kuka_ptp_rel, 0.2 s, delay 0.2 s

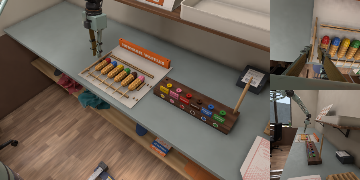R joints -19 57 79 3 56 17, 839 299 865, -20 -2 -98, 0 -100 2, 26. Torso joints 154. Camera 252 -576 1622, 48 47 -74, 65 -76 -7

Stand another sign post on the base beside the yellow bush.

PTP_REL {A1 -0.14, A2 0.10, A3 -0.16, A4 -0.24, A5 0.10, A6 0.28}
